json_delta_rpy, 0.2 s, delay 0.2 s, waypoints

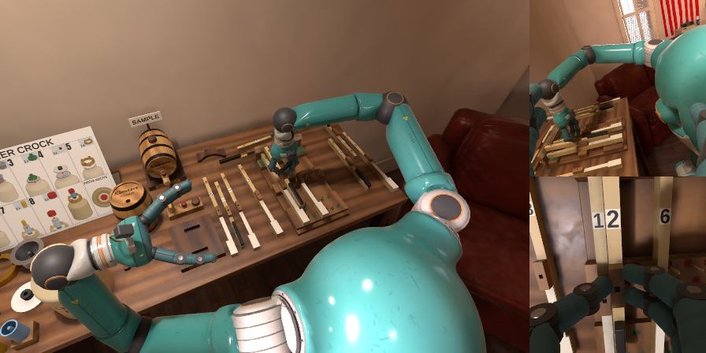R 526 -91 103, 5 -6 -100, -9 -99 5, 8, tips 0 -13 145, 12 12 146, -12 12 146. L 279 273 393, -8 -99 -7, -93 10 -35, 126, tips 0 75 145, 12 -74 147, -12 -74 147. Base. Camera -67 315 893, 57 -32 -75, -49 -87 0

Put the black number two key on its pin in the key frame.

{"right": {"position": {"x": -1.7, "y": 1.0, "z": -14.0}, "rotation": {"roll": -0.1, "pitch": -2.1, "yaw": 0.0}, "grip": 0.00, "thumb": {"thumb_x": 0.0, "thumb_y": 11.7, "thumb_z": -5.3}, "index": {"index_x": 0.0, "index_y": -9.7, "index_z": -3.8}, "middle": {"middle_x": 0.0, "middle_y": -9.7, "middle_z": -3.7}}, "left": {"position": {"x": -0.2, "y": 0.0, "z": 0.0}}}
